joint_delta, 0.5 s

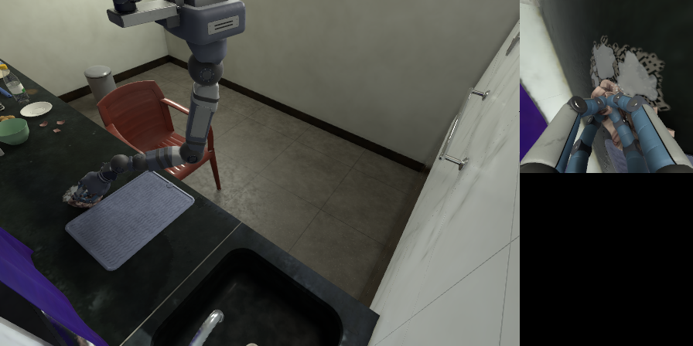R joints 36 8 84 1 -40 -135, 440 -320 22, 63 -47 -62, 7 83 -55, 3, tips 0 -8 146, 10 1 146, 0 11 146, -11 2 147. Torso joints 409. Base. Camera 506 671 922, -54 -45 -71, -68 73 5

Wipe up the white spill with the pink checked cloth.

R529582380493534499497t500529478i462499467m500462469r542498464 B500500500
